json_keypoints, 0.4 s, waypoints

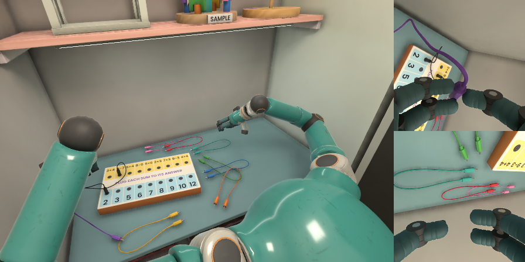R 573 -179 192, 66 20 -72, -1 97 26, 22, tips 0 -20 129, 12 19 131, -12 19 131. L 482 414 359, 74 13 -66, 64 15 75, 5, tips 0 12 130, 12 -13 131, -12 -8 130. Base. Camera -77 373 716, 72 -44 -54, -55 -84 -4
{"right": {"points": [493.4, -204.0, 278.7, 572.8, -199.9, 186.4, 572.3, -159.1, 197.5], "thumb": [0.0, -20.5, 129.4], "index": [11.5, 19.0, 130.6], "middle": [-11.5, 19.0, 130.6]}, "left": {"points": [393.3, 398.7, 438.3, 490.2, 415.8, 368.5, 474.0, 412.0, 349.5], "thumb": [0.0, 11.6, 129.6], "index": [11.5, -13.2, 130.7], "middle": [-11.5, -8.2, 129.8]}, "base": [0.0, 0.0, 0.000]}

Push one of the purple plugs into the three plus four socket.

{"right": {"points": [493.5, -204.1, 278.7, 572.9, -199.9, 186.4, 572.4, -159.2, 197.4], "thumb": [0.0, -19.7, 128.8], "index": [11.5, 19.2, 130.8], "middle": [-11.5, 19.2, 130.8]}, "left": {"points": [382.1, 389.4, 503.9, 479.8, 393.7, 433.6, 467.3, 388.7, 418.8], "thumb": [0.0, 8.7, 127.6], "index": [11.5, -8.7, 127.9], "middle": [-11.5, -8.3, 129.7]}}
